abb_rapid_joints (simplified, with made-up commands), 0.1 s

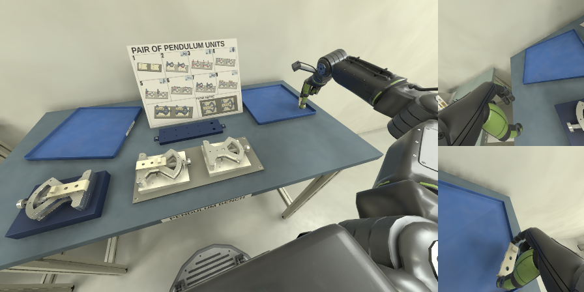R joints 103 67 -102 63 72 -63 41, 559 -603 43, 0 0 -100, 77 -64 0, 53, tips 15 0 125, 15 92 126, 7 45 63, -10 42 56, -22 42 51. L joints 121 86 -88 104 80 -90 30, 421 479 180, 0 0 -100, -96 -26 0, 49, tips 15 -14 124, 24 -79 126, 6 -79 125, -10 -40 66, -22 -39 59. Torso joints 289. Base. Camera 96 -26 407, 64 -22 -74, -33 -94 0
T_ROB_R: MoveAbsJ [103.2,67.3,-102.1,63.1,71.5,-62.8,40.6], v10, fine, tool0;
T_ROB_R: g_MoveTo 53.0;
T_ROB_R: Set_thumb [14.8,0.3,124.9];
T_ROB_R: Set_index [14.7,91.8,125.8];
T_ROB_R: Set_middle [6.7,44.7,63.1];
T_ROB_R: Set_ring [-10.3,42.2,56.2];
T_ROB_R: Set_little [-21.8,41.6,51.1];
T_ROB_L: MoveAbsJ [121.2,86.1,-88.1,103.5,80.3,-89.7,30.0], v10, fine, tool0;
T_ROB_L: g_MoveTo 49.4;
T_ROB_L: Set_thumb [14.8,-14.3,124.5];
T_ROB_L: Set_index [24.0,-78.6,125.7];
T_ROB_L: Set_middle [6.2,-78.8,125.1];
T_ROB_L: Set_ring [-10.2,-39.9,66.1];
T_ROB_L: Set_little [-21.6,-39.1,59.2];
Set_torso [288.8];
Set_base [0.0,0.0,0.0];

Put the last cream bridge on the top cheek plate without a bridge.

T_ROB_R: MoveAbsJ [103.9,67.2,-101.6,63.0,71.5,-63.7,40.1], v30, fine, tool0;
T_ROB_R: g_MoveTo 37.7;
T_ROB_R: Set_thumb [14.9,9.7,125.6];
T_ROB_R: Set_index [15.0,82.6,126.5];
T_ROB_R: Set_middle [6.7,44.8,63.1];
T_ROB_R: Set_ring [-10.6,42.0,56.5];
T_ROB_R: Set_little [-21.3,41.1,51.3];
T_ROB_L: Set_thumb [14.8,-14.4,124.5];
T_ROB_L: Set_index [24.0,-78.5,125.7];
T_ROB_L: Set_middle [6.2,-78.7,125.0];
T_ROB_L: Set_ring [-10.2,-39.9,66.3];
T_ROB_L: Set_little [-21.5,-39.0,59.2];
